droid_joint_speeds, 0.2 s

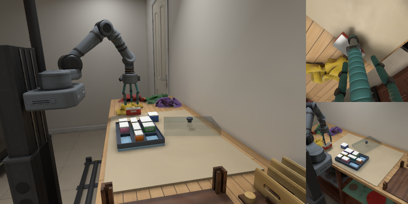R joints -77 48 41 106 -11 39 23, 424 330 104, 0 -1 -100, -7 -100 1, 79. Torso joints 871. Base. Camera 356 -935 396, 17 96 -23, 98 -18 -3

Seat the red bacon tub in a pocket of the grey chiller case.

[-0.02, -0.11, 0.17, -0.14, -0.07, -0.04, 0.04, 0.38, 0.000, 0.000, 0.000, 0.00]
